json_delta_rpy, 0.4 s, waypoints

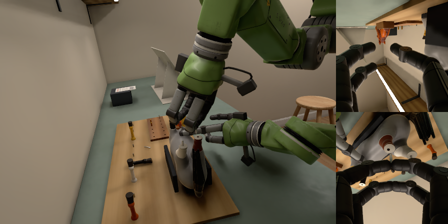R 601 -87 173, 24 -27 -93, 75 66 0, 0, tips 18 -8 129, 18 7 130, -18 6 129, -18 -5 129. L 489 -213 80, 32 -92 -21, 95 32 6, 21, tips 18 4 145, 18 -33 147, -18 -33 146, -18 109 123. Base. Camera 733 260 359, -24 -89 -38, -94 31 -12

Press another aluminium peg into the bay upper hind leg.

{"right": {"position": {"x": 1.6, "y": -1.2, "z": -2.8}, "rotation": {"roll": 0.1, "pitch": 0.1, "yaw": 0.0}, "thumb": {"thumb_x": 0.1, "thumb_y": 7.6, "thumb_z": -4.8}, "index": {"index_x": 0.0, "index_y": -13.0, "index_z": -8.0}, "middle": {"middle_x": 0.0, "middle_y": -11.6, "middle_z": -6.9}, "ring": {"ring_x": 0.0, "ring_y": 12.3, "ring_z": -8.0}}, "left": {"position": {"x": -2.1, "y": 0.7, "z": -14.2}, "rotation": {"roll": -1.1, "pitch": 4.8, "yaw": -0.2}, "thumb": {"thumb_x": 0.0, "thumb_y": 0.5, "thumb_z": 0.2}, "index": {"index_x": 0.0, "index_y": -0.1, "index_z": -0.1}, "middle": {"middle_x": 0.0, "middle_y": -0.3, "middle_z": 0.2}, "ring": {"ring_x": 0.0, "ring_y": -1.5, "ring_z": 1.5}}, "base": {"forward": 0.1, "left": -0.1, "turn_left": 0.0}}
